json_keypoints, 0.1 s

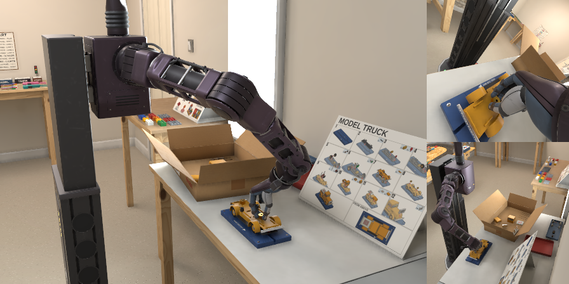R 333 -338 56, 0 0 -100, -38 93 0, 9, tips 13 28 105, 20 48 105, 5 51 105, -8 34 51, -18 33 46. Base. Camera -217 -1262 575, 39 88 -28, 91 -41 -1
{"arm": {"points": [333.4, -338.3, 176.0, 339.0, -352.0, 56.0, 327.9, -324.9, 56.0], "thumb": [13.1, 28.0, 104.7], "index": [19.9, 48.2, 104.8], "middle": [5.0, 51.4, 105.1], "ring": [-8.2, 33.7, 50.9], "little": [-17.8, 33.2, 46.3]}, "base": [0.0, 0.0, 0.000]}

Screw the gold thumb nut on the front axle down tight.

{"arm": {"points": [333.4, -338.0, 176.5, 333.1, -348.0, 56.5, 333.5, -328.0, 56.5], "thumb": [14.3, 40.3, 100.2], "index": [18.9, 43.6, 103.1], "middle": [5.5, 45.7, 102.7], "ring": [-8.2, 33.8, 49.4], "little": [-17.3, 33.1, 45.4]}}
